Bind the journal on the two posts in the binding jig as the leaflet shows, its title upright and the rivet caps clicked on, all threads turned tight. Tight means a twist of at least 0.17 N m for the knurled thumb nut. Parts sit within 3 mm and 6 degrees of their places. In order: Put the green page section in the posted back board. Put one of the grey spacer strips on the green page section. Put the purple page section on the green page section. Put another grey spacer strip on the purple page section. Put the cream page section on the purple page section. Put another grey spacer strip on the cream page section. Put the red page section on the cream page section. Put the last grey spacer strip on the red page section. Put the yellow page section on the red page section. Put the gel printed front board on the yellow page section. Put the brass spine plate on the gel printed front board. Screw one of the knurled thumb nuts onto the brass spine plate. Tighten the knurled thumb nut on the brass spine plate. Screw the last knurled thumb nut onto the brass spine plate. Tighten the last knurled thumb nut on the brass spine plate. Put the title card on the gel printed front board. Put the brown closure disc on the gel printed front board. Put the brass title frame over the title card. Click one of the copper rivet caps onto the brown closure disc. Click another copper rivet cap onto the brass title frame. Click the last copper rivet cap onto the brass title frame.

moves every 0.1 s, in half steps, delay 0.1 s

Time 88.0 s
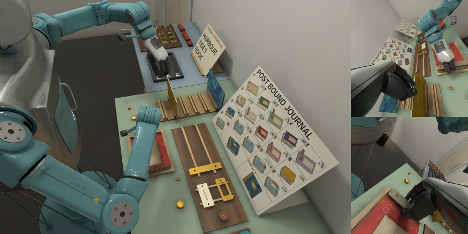C549 R473684395501600501475500597022t515528625i521565625m504565626e466652305 L487644436500600500425500566006t515464625i521443625m504443625e422616503

Rt499498500i500502500m500503500
Rt500496500i500503500m500504500
Ri500502500
Rt500495500i500501500m500501500
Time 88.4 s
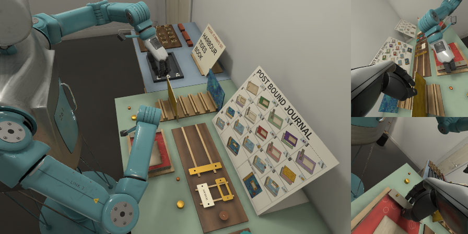C549 R473684395501600501475500597027t514526624i521568625m503568626e466652305 L487644436500600500425500566006t515464625i521443625m504443625e422616503

hold
hold
hold
R508464488503504504500t501502500i500498500m501497500
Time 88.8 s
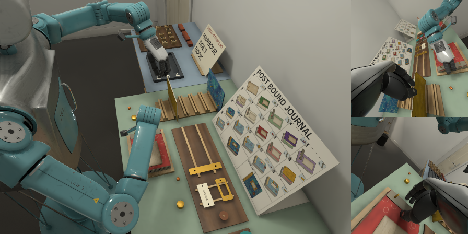C549 R473684395501600500475500597030t514523624i521568625m504569626e466652305 L487644436500600500425500566006t515464625i521443625m504443625e422616503

R518434477506510510500t501505500i500496500m501496500
R527442484513520519500
R536474499520532532500t500503500i500499500m500499500
R547494509527542542500t500506499i500497499m500497499
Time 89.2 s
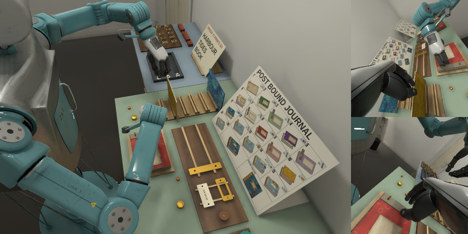C549 R479673394484598513494486599022t515528624i521565625m504565625e466650301 L487644436500600500425500566006t515464625i521443625m504443625e422616503

R551498509531548546500t500501500i500499500m500499500
R551498509531550546500t500504499i500497499m500498499
R551500509531550546500t500499500i500501500m500501500
R550502511531550546500e469528492
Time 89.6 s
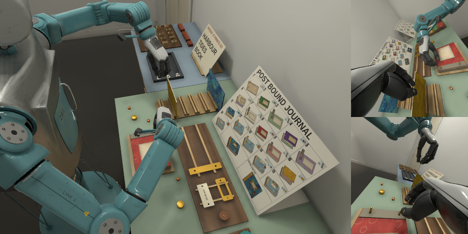C549 R487673396465585539531471591017t515531624i521562624m504563625e459656298 L487644436500600500425500566006t515464625i521443625m504443625e422616503

R550502511531552546500t500498501i500502501
R548500510531552546500
R545502513531550546500
R543502512531550546500
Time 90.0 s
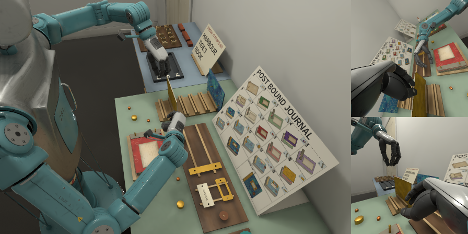C549 R497672400460559570571471565021t515529625i521565625m504565625e453662298 L487644436500600500425500566006t515464625i521443625m504443625e422616503

R543504512531550546500
R542502514532550544500
R540502515530548543500
R524500509520530527500
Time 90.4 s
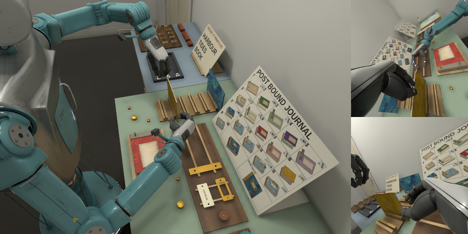C549 R508671404476526594596491527021t515529625i521564625m504565625e445669301 L487644436500600500425500566006t515464625i521443625m504443625e422616503

R507500503506512510500
hold
hold
R490506526497500501500
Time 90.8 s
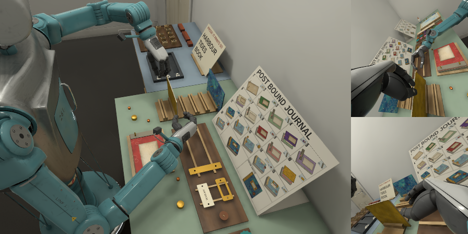C549 R508671404478525594597493524021t515529625i521564625m504565625e444670302 L487644436500600500425500566006t515464625i521443625m504443625e422616503

R483512549496500503500
R483512554498500504500
R487510545
R490510540
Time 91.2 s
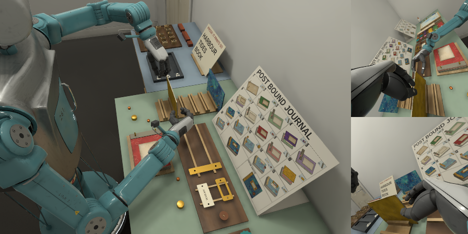C549 R505673414478526594597495524021t515529625i521564625m504565625e444672310 L487644436500600500425500566006t515464625i521443625m504443625e422616503

R492510536
R496506522
R498502508
hold
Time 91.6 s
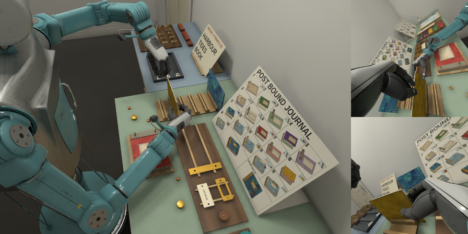C549 R504675419478526594597495524021t515529625i521564625m504565625e443673314 L487644436500600500425500566006t515464625i521443625m504443625e422616503

R500500500t500504500i500497500m500498500
Rt500506500i500495500m500496500
Rt500506500i500495500m500496500
Rt500505500i500494500m500496500
Rt500505500i500494500m500496500
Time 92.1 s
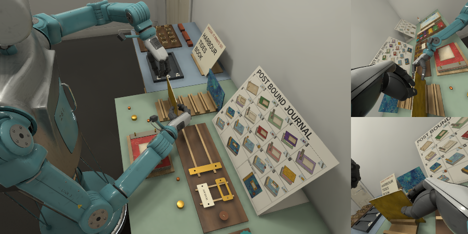C549 R504675419478526594597495524010t515535625i521559626m504561625e443673314 L487644436500600500425500566006t515464625i521443625m504443625e422616503

Rt500505500i500494500m500496500
Rt500505500i500494500m500495500
Rt500505499i500495499m500495500
Rt500500499i500499499m500495500
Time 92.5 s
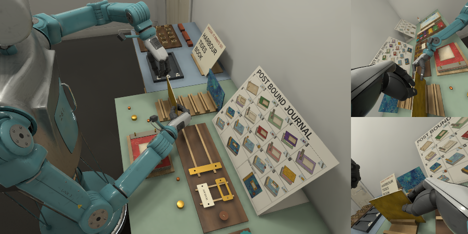C549 R504675419478526594597495524001t515539625i521554626m504556625e443673314 L487644436500600500425500566006t515464625i521443625m504443625e422616503

Rm500495500
Rt501517494i499488496m500497498
Rt503531486i498479491m500493495
Rt505541478i497473486m501489492
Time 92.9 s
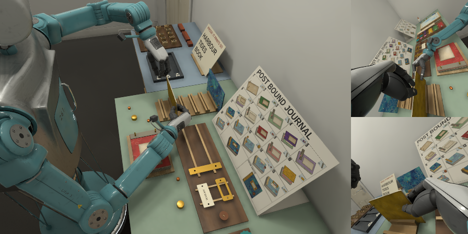C549 R504675419478526594597495524000t515540624i521553626m504554626e443673314 L487644436500600500425500566006t515464625i521443625m504443625e422616503

Rt505539479
Ri497473485
hold
hold
